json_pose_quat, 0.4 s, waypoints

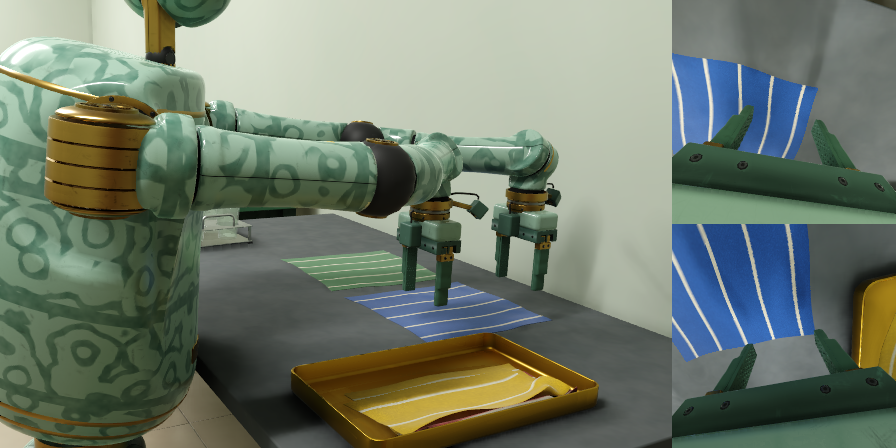R 507 149 69, -1 0 -100, 42 -91 -1, 78. L 688 231 71, -1 1 -100, 43 -90 -2, 78. Base. Camera 288 -961 400, 6 98 -20, 100 -6 3
{"right": {"position": [0.507, 0.149, 0.069], "rotation": [0.003, -0.976, -0.217, 0.006], "gripper": 0.078}, "left": {"position": [0.688, 0.231, 0.071], "rotation": [0.007, -0.975, -0.222, 0.002], "gripper": 0.078}, "base": [0.000, 0.000, 0.000]}

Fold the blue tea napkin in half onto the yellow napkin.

{"left": {"position": [0.688, 0.230, 0.071]}, "base": [-0.019, 0.064, 0.000]}
